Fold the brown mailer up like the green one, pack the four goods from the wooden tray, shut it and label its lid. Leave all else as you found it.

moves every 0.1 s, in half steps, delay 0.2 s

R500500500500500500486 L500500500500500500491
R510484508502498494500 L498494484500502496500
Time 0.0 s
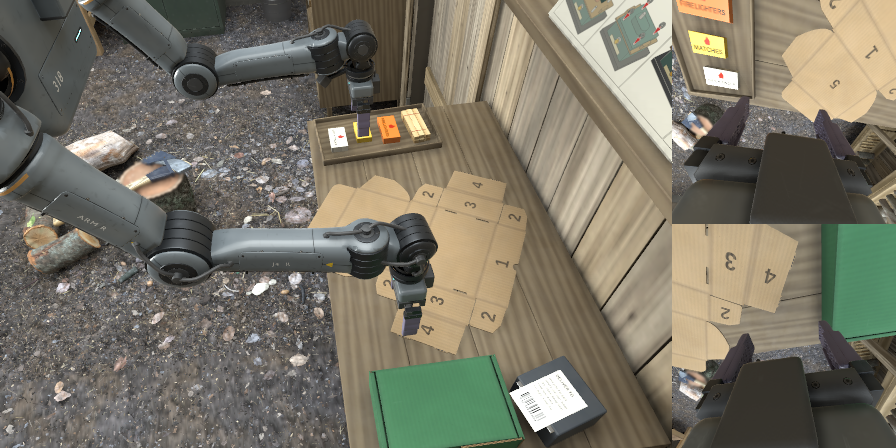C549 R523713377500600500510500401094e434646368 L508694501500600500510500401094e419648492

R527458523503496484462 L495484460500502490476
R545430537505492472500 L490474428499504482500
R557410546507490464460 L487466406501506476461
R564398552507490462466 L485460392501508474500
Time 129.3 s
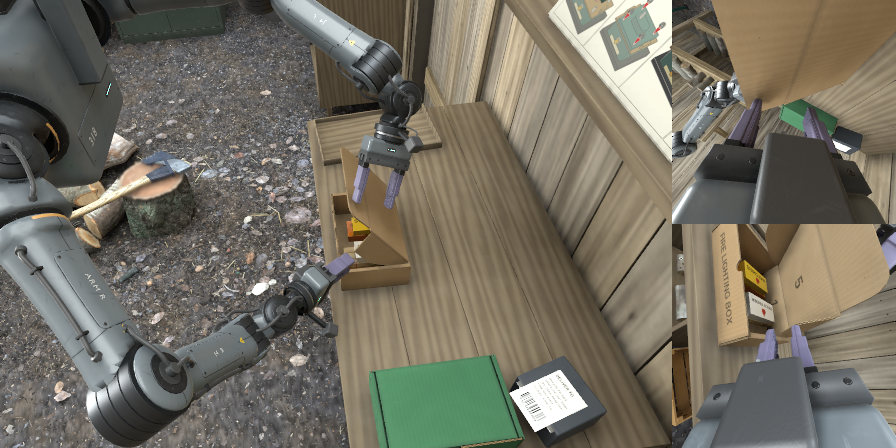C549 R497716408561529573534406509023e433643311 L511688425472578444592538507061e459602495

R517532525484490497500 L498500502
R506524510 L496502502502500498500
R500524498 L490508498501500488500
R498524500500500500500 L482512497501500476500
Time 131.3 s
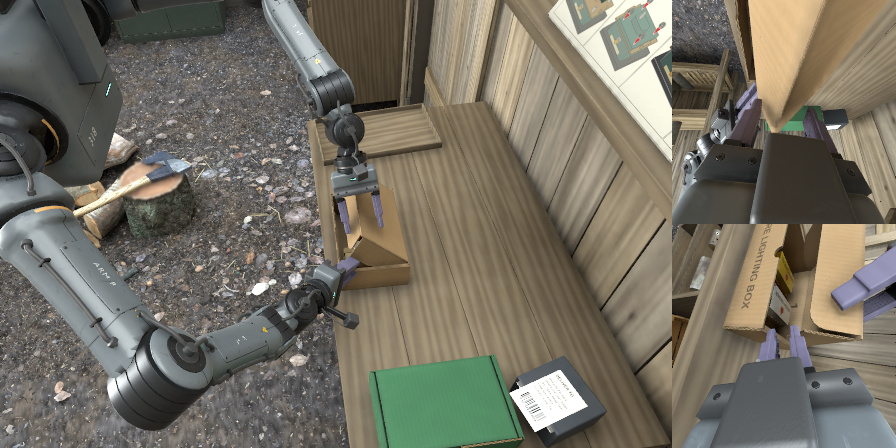C549 R500724412552541575524409533019e440640315 L508707424514584447599489508061e457607511

hold
hold
R500518496513504487500 L502504504
R498516494531506475500 L498502504500500498500
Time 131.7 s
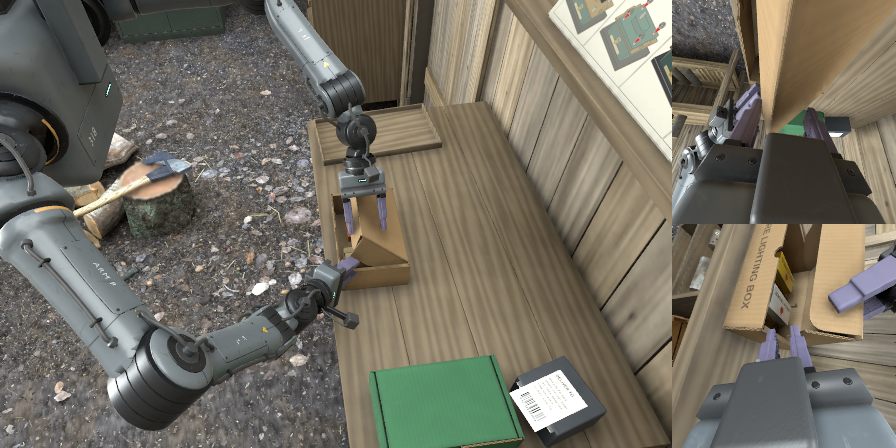C549 R500724412552541575524409533020e440640315 L509708424508585447600495507061e458608508

R490518492539504470500 L494502504500502498500
R490518490535502472500 L496504504
R490520494519502483500 L490514504502502490500
R492520496 L482526503501500482500
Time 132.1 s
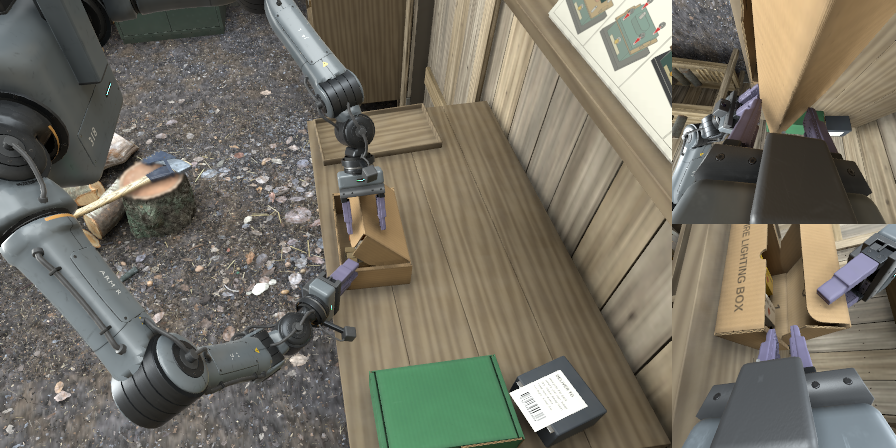C549 R500723411559510580506400508020e435652319 L508708424509584447600494507061e458608509

L480532503503500478500
L482534503503500478500
L484534503503500478500e495528514
Re506498502 L484536503503500478500e491540518
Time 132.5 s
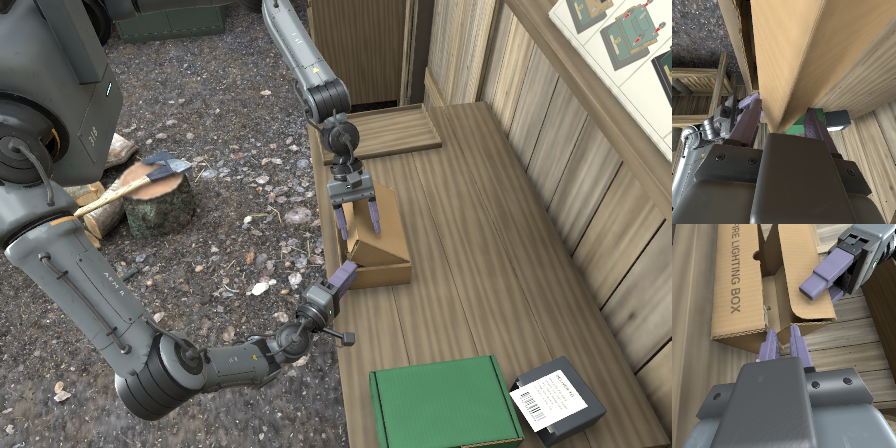C549 R499723410559500581500400500020e431659324 L505712424520583448598480506062e457610511

L484536503503500474500e491542514
L484532503503500474500e489538517
R494520498494500504500 L482524503502500494500
R492516496 L482514503499500516503
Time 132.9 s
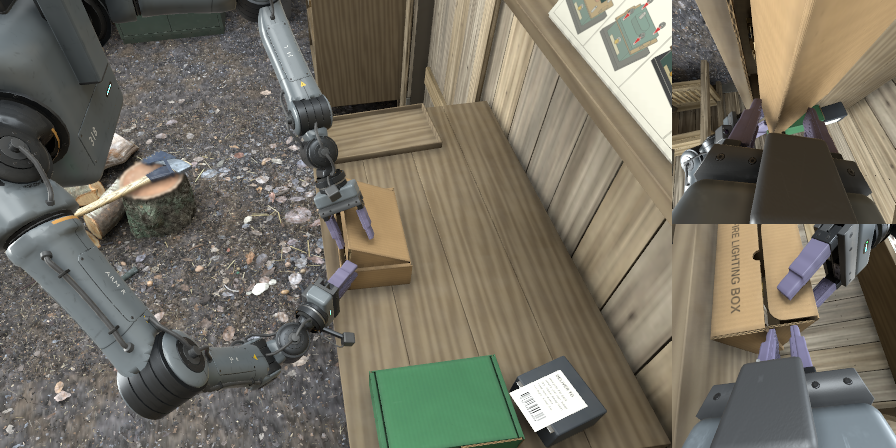C549 R499723410559501580500400500020e432659324 L502719424536578449592461505062e455616515

R488494491 L484508503499500526500
R481470483 L482508501499500528500
R474458465 L484510497499500526500
R472460453 L492510498499500524500
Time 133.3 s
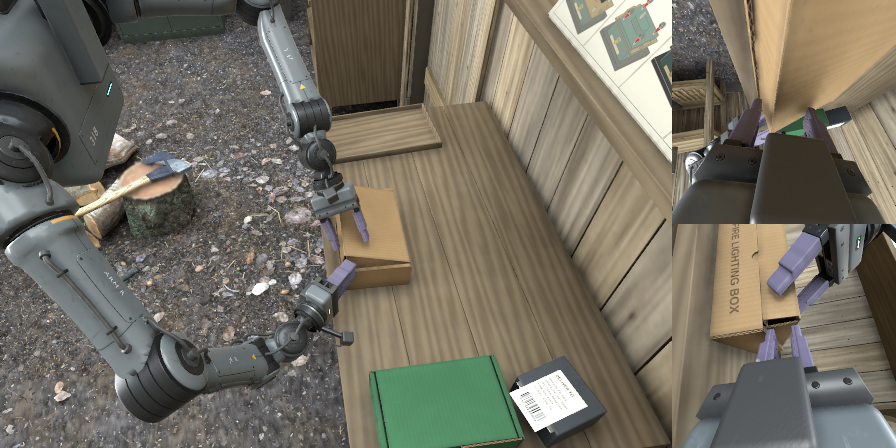C549 R497720409559503580502400502023e432655320 L499721425527581448596472506061e455619516

R476456455 L498512500499500524500
R480448463 L498514500499500526500
R491440474 L500518500499500530500
R497442482e493454468 L500520500497500534500
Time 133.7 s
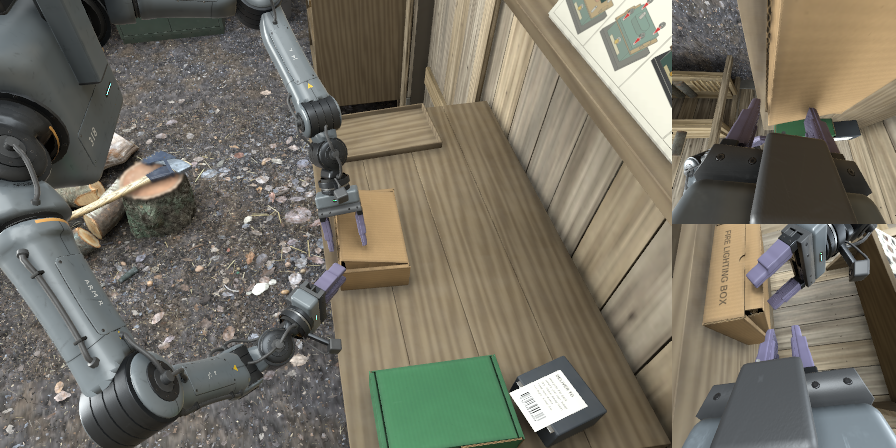C549 R493711400560504580502400503023e429647311 L498723424514584448599487506065e455619514

R502464490 L500518500499500522500
R500488498 L500512500500500508500
L500508500
L500502502
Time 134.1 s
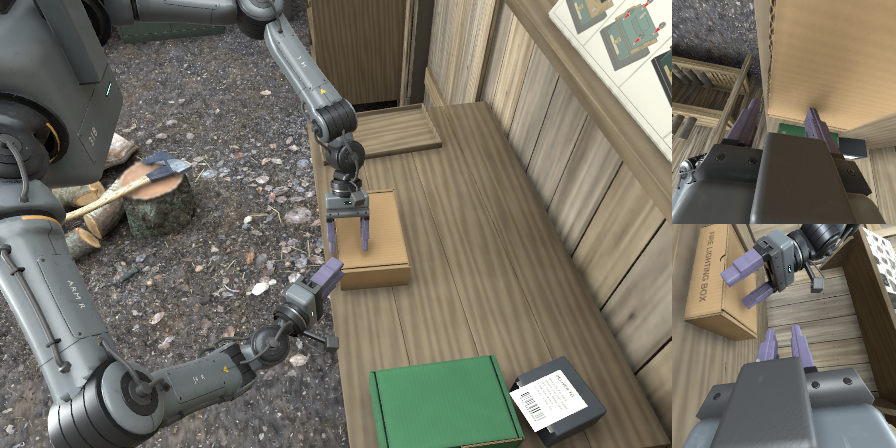C549 R492702397559504580502400503023e427638304 L498725424499585447600505506065e456622508

L499472512
L499444526
L500440544
L496458552
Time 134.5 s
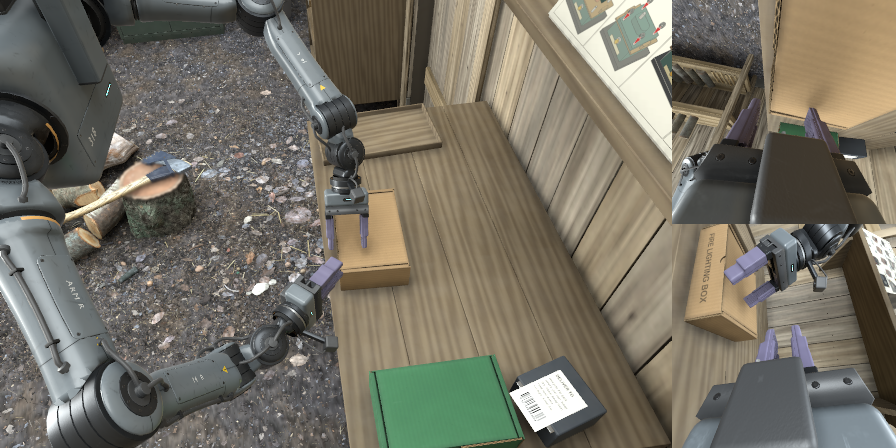C549 R492702397559504580502400503023e427638304 L497722426499585447600505506065e456621509

L497478534
hold
hold
hold
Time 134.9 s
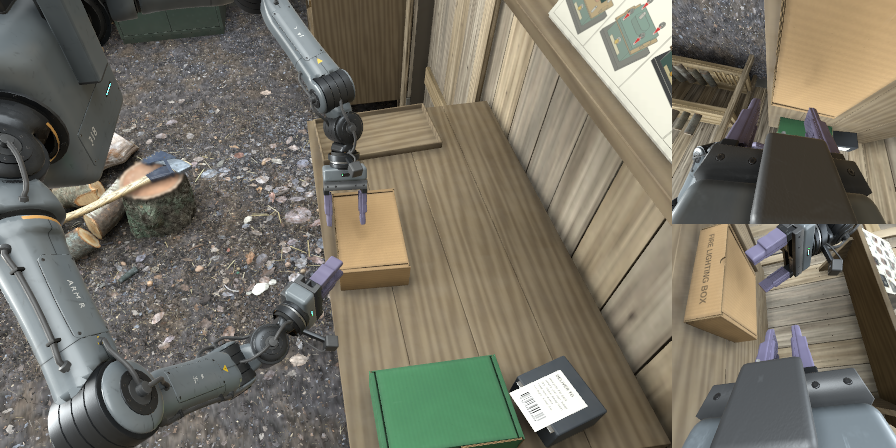C549 R492702397559504580502400503023e427638304 L497714435499585447600505506065e455613519

R527474473500498500500 L513466523484498499463
R556448444502494500500 L528430547468498497500
R577430427502492498500 L543410564458500498500
R583424418500492498500 L545402570454502500500
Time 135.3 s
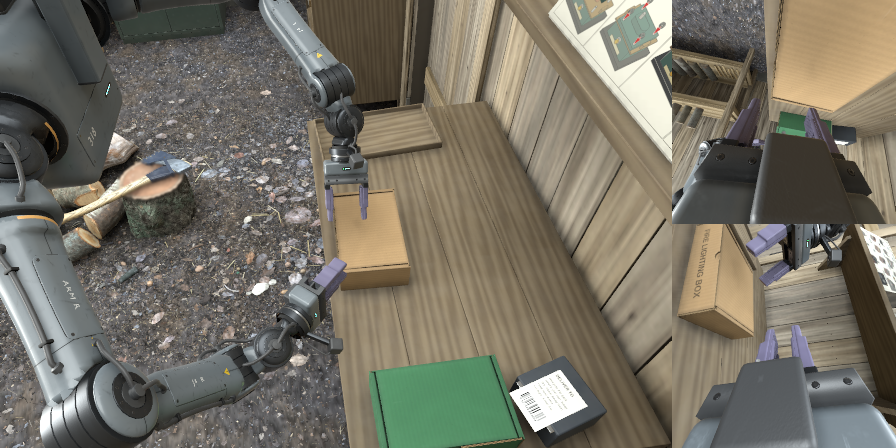C549 R496698393558503581502400503023e427636302 L499709437500580440600505506065e453613522

R586420412500492500500 L545396574454504504500
R588418412502492500500 L547394576456506506500
R588416412502492500500e514470499 L550392580460512506500
R588416412502490500500 L548394582468516503500
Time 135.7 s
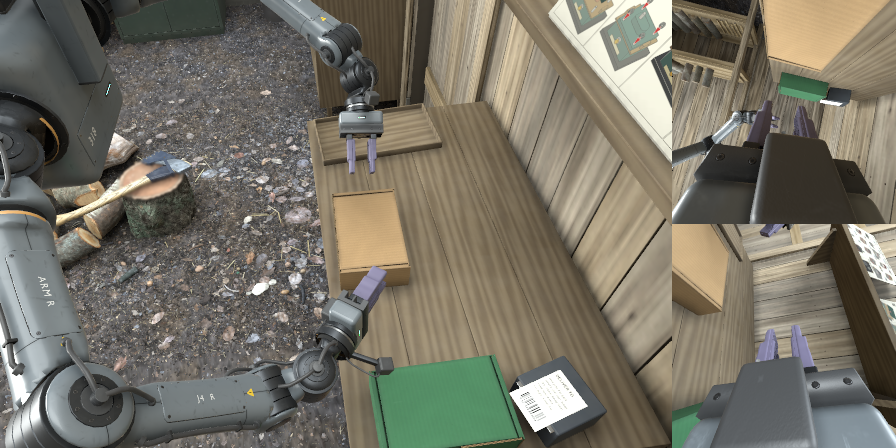C549 R514681375553502585501400502023e425626297 L509687453498557418600508502028e445612539

R588416412500490498500 L544396582476518501500
R586420414500492498500 L540400582484522499500
R581424420502494500500 L533408577492524494500
R577430425502494500500 L529416569500522490500
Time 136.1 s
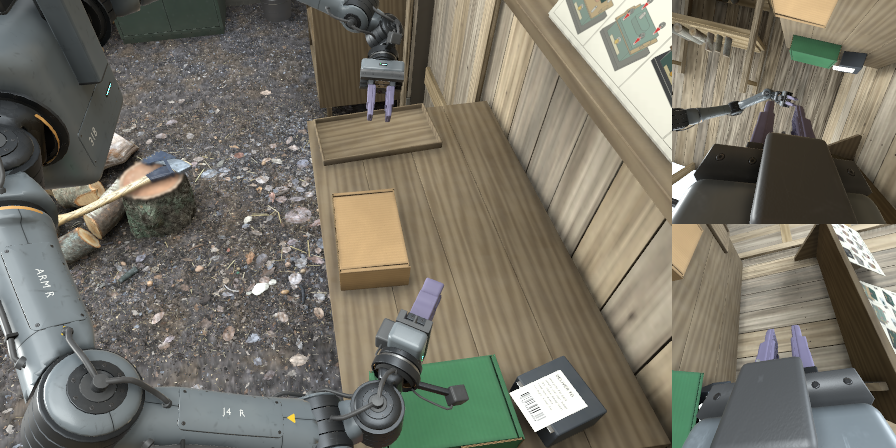C549 R533663356547501588500400501023e429621298 L518664471486538408599508489028e445609540

R565440435500494498500 L521430559504520490500
R550454450500496498500 L516446549506518490500
R527476471 L507470528504512494500
hold
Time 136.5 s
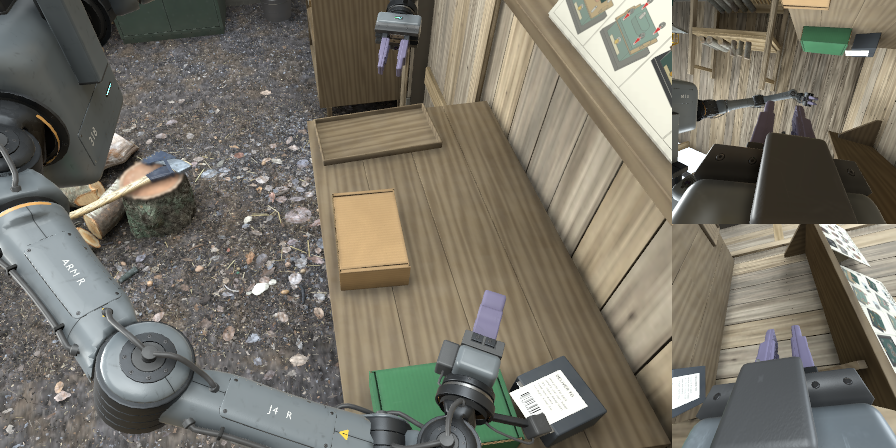C549 R548648341542500591500400501023e441626308 L524647486475539411596502473028e450603530

R500502500 L498502498
hold
hold
hold
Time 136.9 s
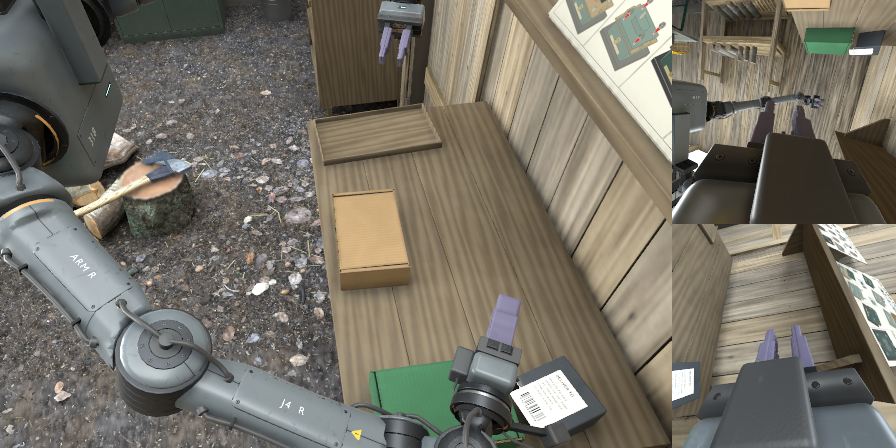C549 R550646338542500591500400500023e445627313 L525644488472540413595500470028e452603526

B499494503
B498482509
B497469516
B496458521
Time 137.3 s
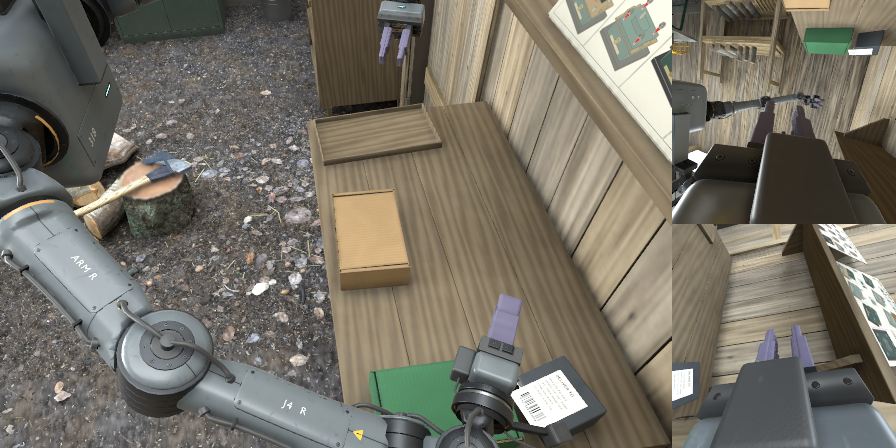C549 R551646338541500591500400500023e445627312 L524644487473540413595500470028e452603525

B496450525
R500500498 B495443529
B495438531
B495437532
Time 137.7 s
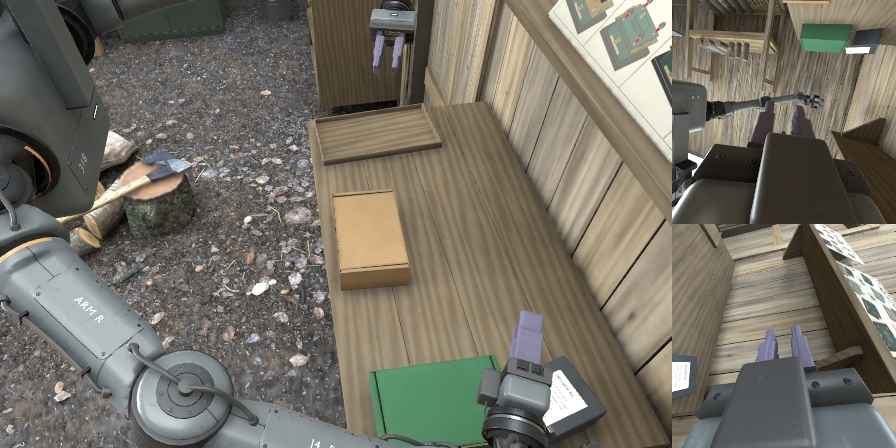C549 R557646331535500594500400500023e452627300 L520645478479540411597500477028e446603513

B495439531
B495443529
B496449526
B497457522
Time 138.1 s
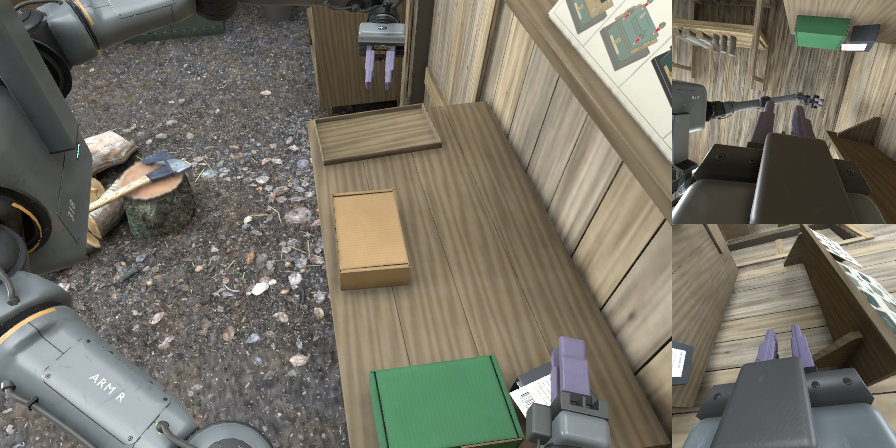C549 R568646321525500597499400500023e468627277 L515645463488540409599500487028e437603488

B497468517
B498480511
hold
hold
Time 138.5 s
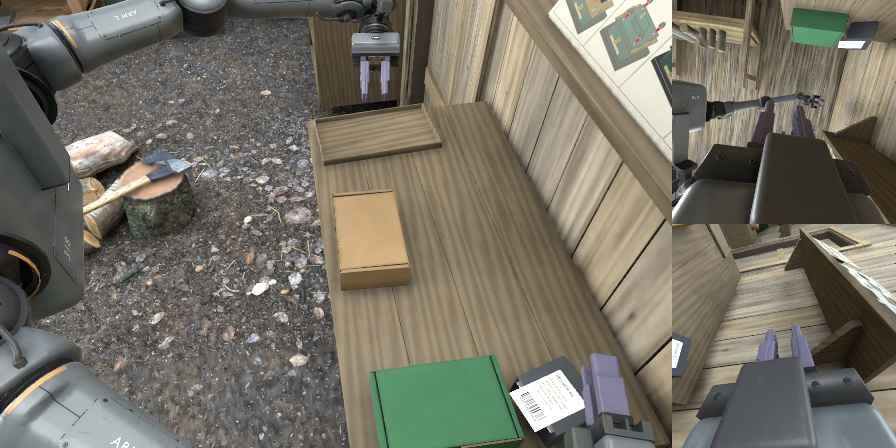C549 R573646316520500598499400500023e476627269 L514645456493540409600500493028e435603478

hold
hold
hold
hold
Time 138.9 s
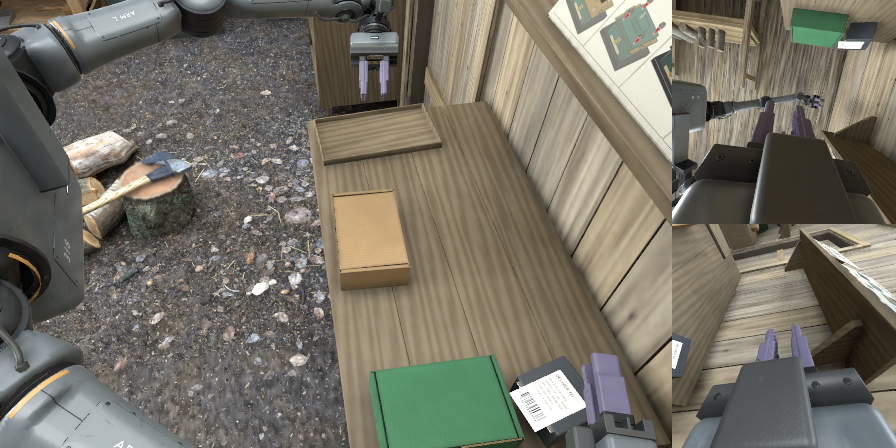C549 R573646317520500598499400500023e477627268 L513644456493540409600500493028e434603476

hold
R500502500 L500502500
R500508500e500508500 L500508500e500508500
R500516500e500516500 L500516500e500516500
R500526500e500526500 L500524500e500526500
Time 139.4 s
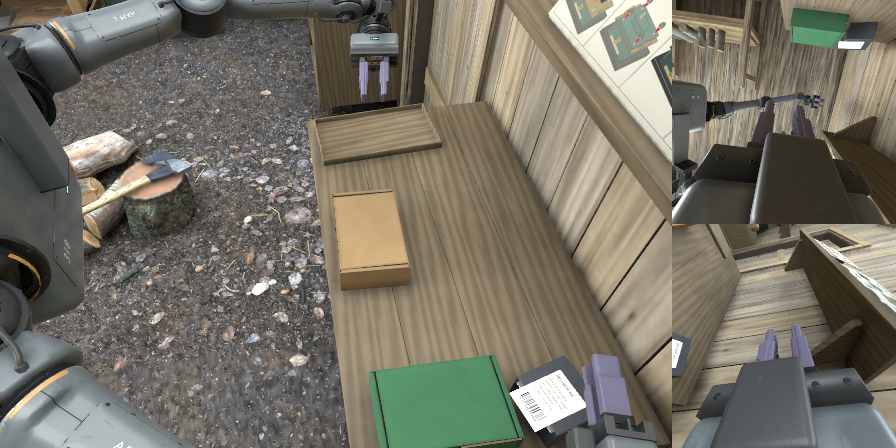C549 R573647317520500598499400500023e477627268 L513645456493540409600500493028e434603476

R500532500e500534500 L500532500e500532500
R500540500e500540500 L500540500e500540500
R500546500e500544502 L500546500e500544500
R500554500e501548506 L500554500e500548498
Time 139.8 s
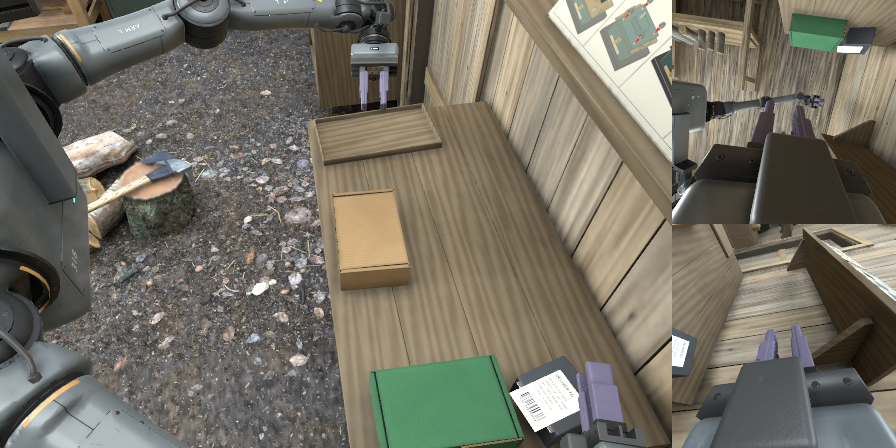C549 R573653317520500598499400500023e477632268 L513651456493540409600500493028e434608476

R500544500e502542502 L500546500e500542498
R500540500e500540500 L500540500e500540500
R500538500e500540500 L500538500e500540500
R500538500e500540500 L500538500e500538500
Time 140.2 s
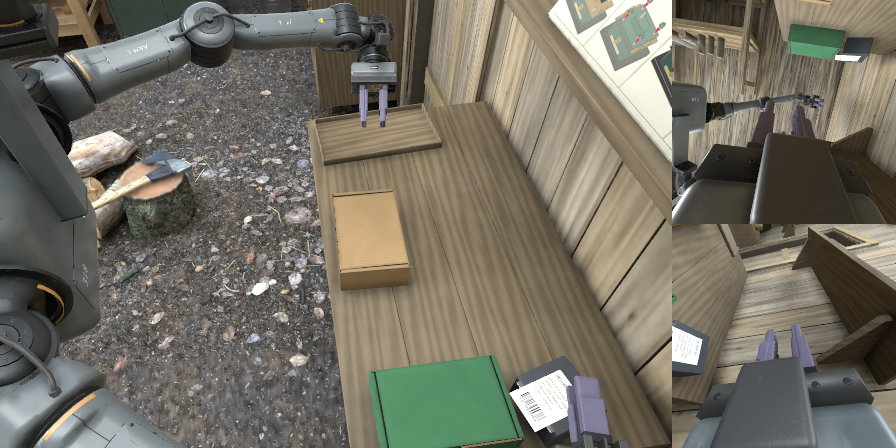C549 R573663317520500598499400500023e477642269 L513662456493540409600500493028e434618476

R500538500e500540500 L500538500e500538500
R500540500e500542500 L500540500e500542500
R500544500e500544500 L500544500e500544500
R500544500e500542500 L500544500e500544500
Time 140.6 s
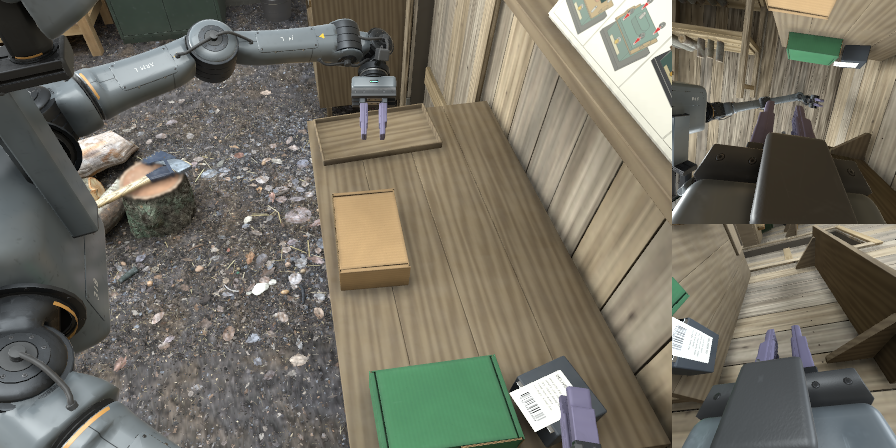C549 R573672317520500598499400500023e477651269 L513671456493540409600500493028e434627476

R500542500e500540500 L500542500e500540500
R500538500e500538500 L500538500e500538500
R500538500e500538500 L500536500e500538500
R500538500e500538498 L500536500e500538500
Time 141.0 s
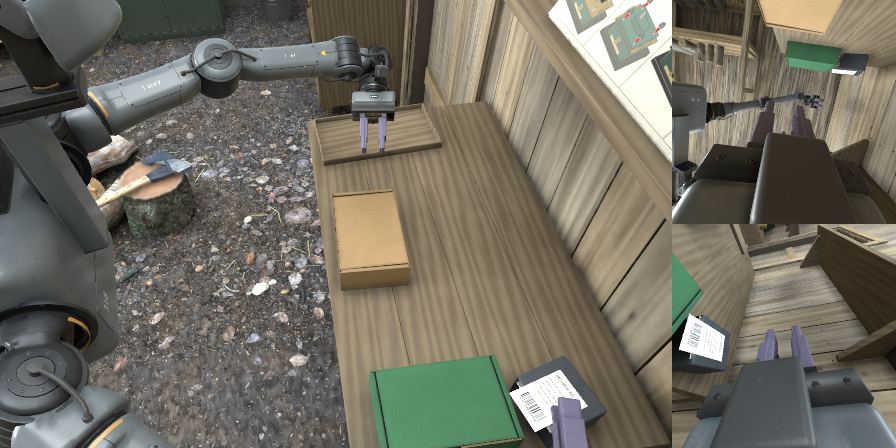C549 R573682317520500598499400500023e477660269 L513680456493540409600500493028e434636476

R500540500e500540500 L500540500e500540500
R500540500e500540500 L500540500e500540500
R500538500e500538498 L500538500e500538502
R500538500e500538500 L500538500e500540500
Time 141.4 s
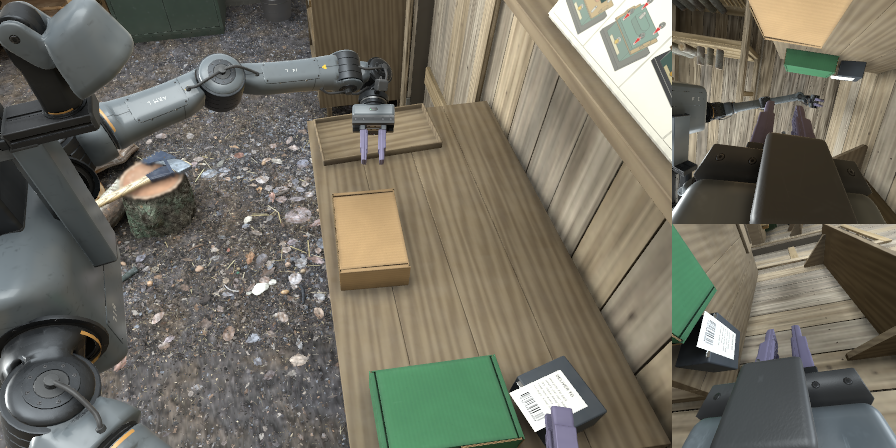C549 R573690317520500598499400500023e477669269 L513689456493540409600500493028e434645476

R500540500e500540500 L500540500e500540500
R500540500e500540500 L500542500e500540500
R500538500e500538500 L500540500e500540500
R500536500e500538500 L500536500e500538500
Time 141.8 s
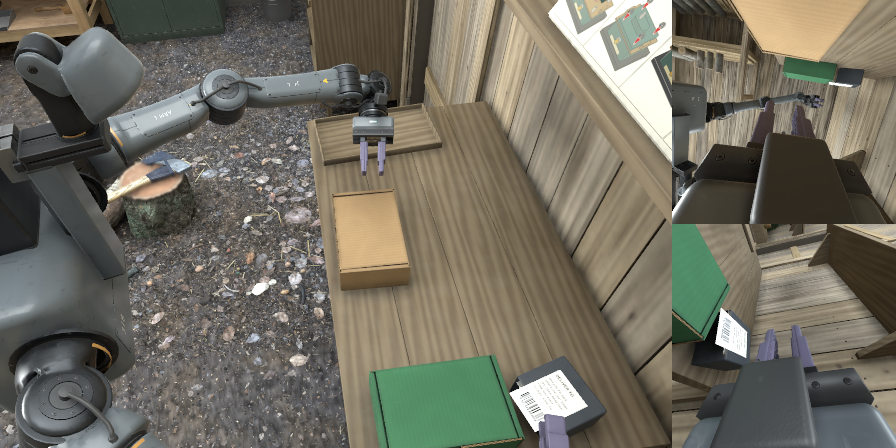C549 R573699317520500598499400500023e477678269 L513697456493540409600500493028e434654476

R500540500e500540500 L500540500e500540500
R500540500e500540500 L500540500e500540500
R500540500e500540500 L500540500e500540500
R502540500e500540500 L500538500e500538500
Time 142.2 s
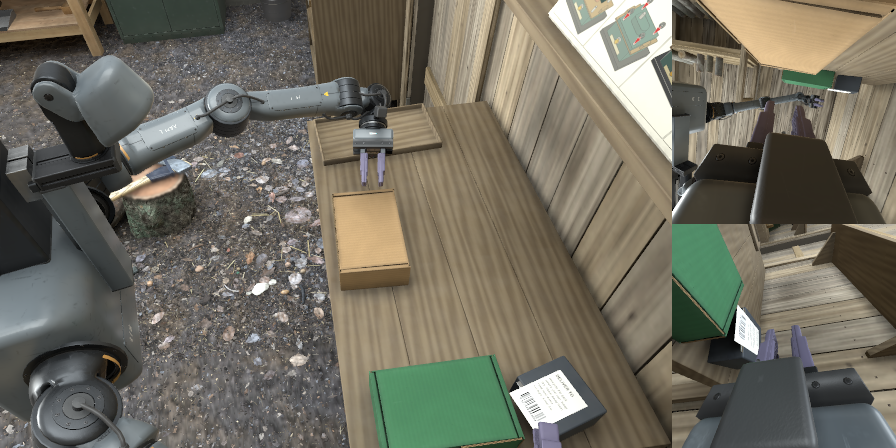C549 R573708317520500598499400500023e477686269 L513706456493540409600500493028e434662476

R500534500e499536496 L500534500e500536502
R500526500e499532494 L500528500e498532502
R500520500e499524496 L500520500e498524502
R500512500e500512498 L500510500
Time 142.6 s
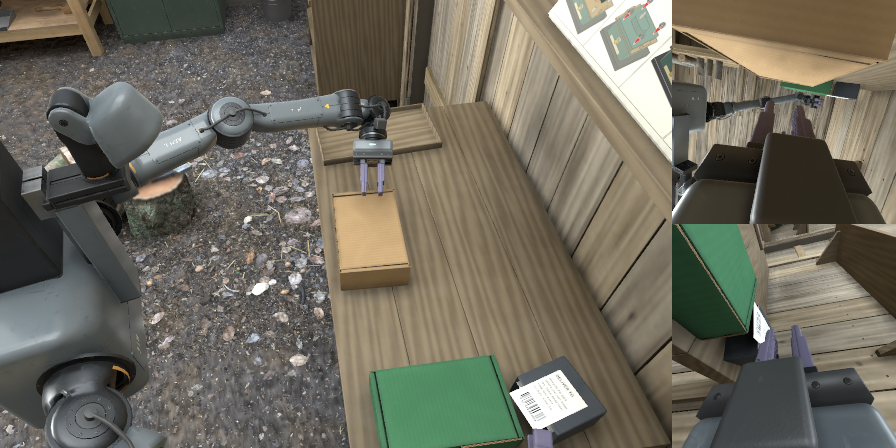C549 R573716317520500598499400500023e477695268 L513714456493540409600500493028e434671476

hold
hold
R500502500
hold
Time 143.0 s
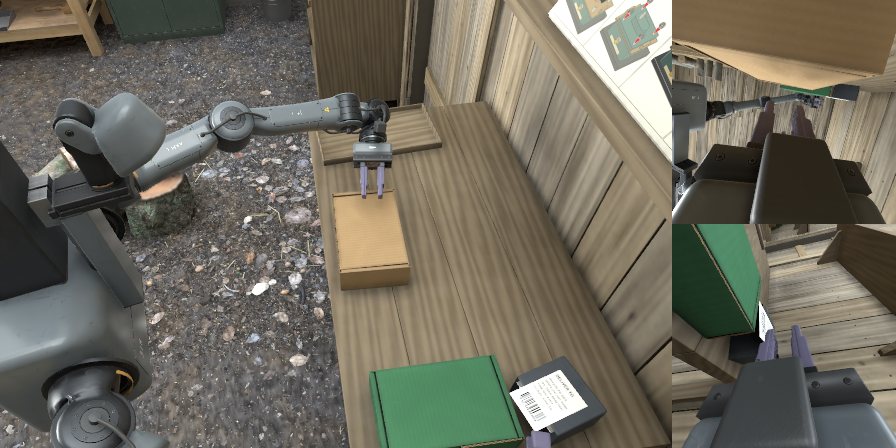C549 R573717317520500598499400500023e477698268 L513716456493540409600500493028e434674477

L500502500
R502510500
R506530501
R509544504500498500500
R508546510
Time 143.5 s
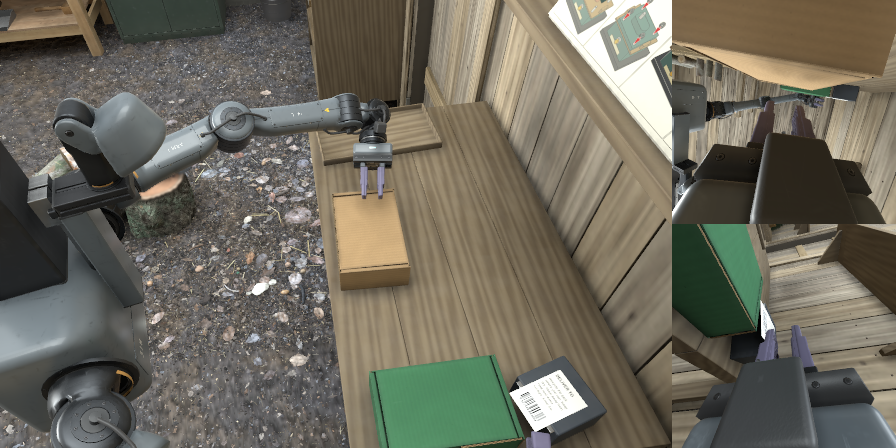C549 R574719317520500598499400500023e477698268 L513716456493540409600500493028e434674476

R509536518
R507520526500500502500
R506508530
R508502532500500500500
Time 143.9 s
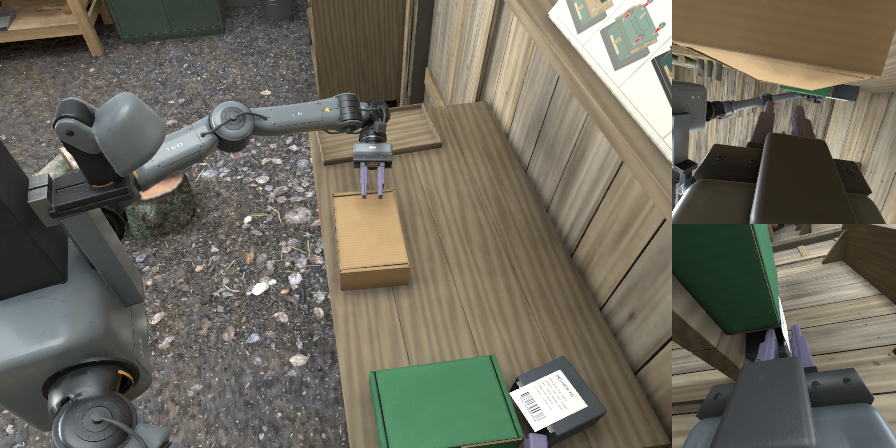C549 R576728320519500598500400500023e480704280 L513716456493540409600500493028e434674476

R507500528
hold
R500500502
hold
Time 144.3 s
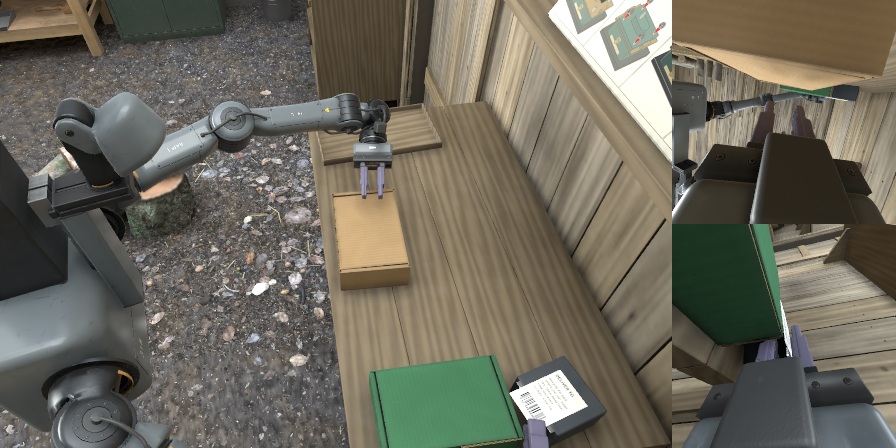C549 R577728326519500598500400500023e481704283 L513716456493540409600500493028e434674476

hold
R500500500500500500478
hold
hold
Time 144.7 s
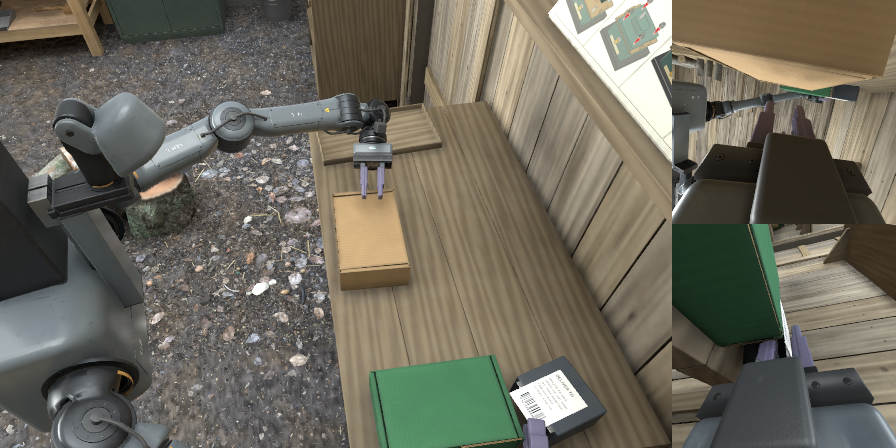C549 R577728325519500598500400500023e481704283 L513716456493540409600500493028e434674476

hold
hold
hold
R502498500497500506500
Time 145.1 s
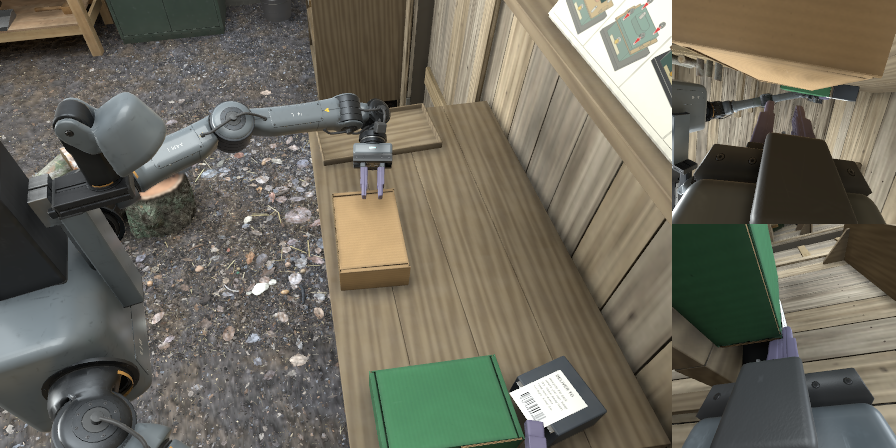C549 R577728325519500598500400500000e481704283 L513716456493540409600500493028e434674476

R504488501492500519500
R506476501488500528500
R506470503488500528500
R507470503490500529500
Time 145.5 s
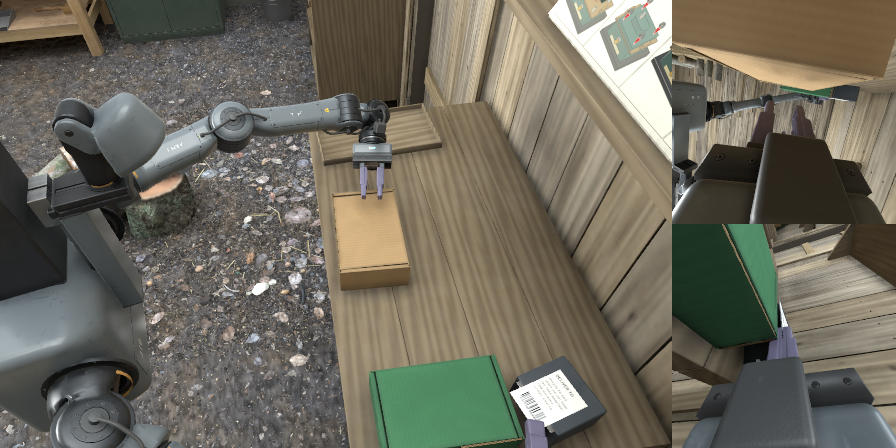C549 R577726325518505598509400504000e481702281 L513716456493540409600500493028e434674476

R509468504491500527500
R510462502492500521500
R510456502493500515500
R511450504494500511500
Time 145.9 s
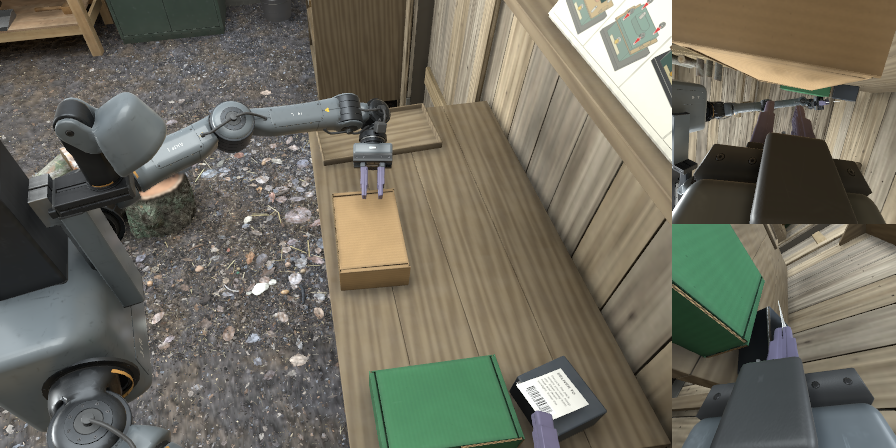C549 R579719326516516597529405511000e482693276 L513716456493540409600500493028e434674476

R515446507
R507448518500502500500e503474496
R483460537501504496500
R463472552499504496500
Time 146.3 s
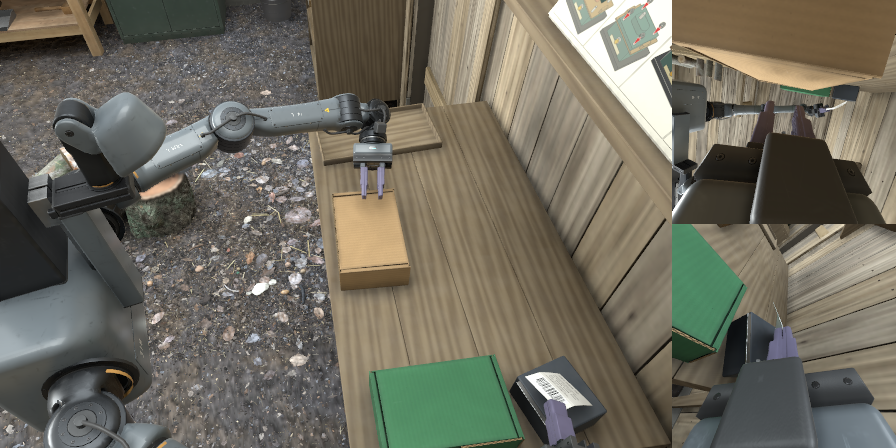C549 R581708328515520597535407514000e484685277 L513716456493540409600500493028e434674476

R454478560501504496500
R442480576501506496500
R431484591500508498500
R426492596500506500500e470468464
